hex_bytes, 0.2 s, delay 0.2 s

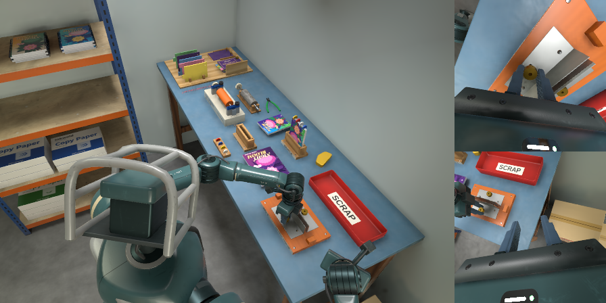R 336 841 397, 37 76 53, 81 1 -59, 40. L 229 1029 668, 0 100 0, 63 0 77, 25. Base. Camera 1898, 0 71 71, 100 0 0

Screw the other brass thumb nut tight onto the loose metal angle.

800800800800800800A1F8048088337FD7FE7E9FFF800800800
